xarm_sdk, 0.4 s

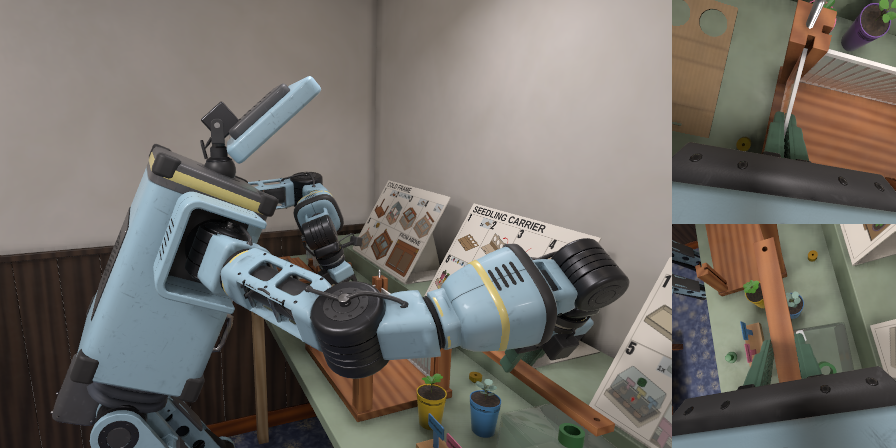R 467 -566 203, 3 52 -86, 100 -5 0, 29. L 406 -56 118, 40 0 -92, 0 -100 0, 3. Base. Camera -53 -1082 580, 37 90 -22, 93 -38 0
right.set_servo_cartesian([466.5, -565.7, 202.9, 179.8, -31.1, 87.4])
right.set_gripper_position(222)
left.set_servo_cartesian([406.0, -55.7, 117.7, -179.8, -23.6, 0.1])
left.set_gripper_position(24)
base.move(0.0, 0.0, 0.0)

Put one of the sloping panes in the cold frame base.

right.set_servo_cartesian([466.4, -565.8, 203.1, 179.8, -31.1, 87.4])
right.set_gripper_position(3)
left.set_servo_cartesian([406.0, -55.4, 102.8, -180.0, -24.1, 0.1])
left.set_gripper_position(148)
base.move(-0.1, -0.2, 0.0)
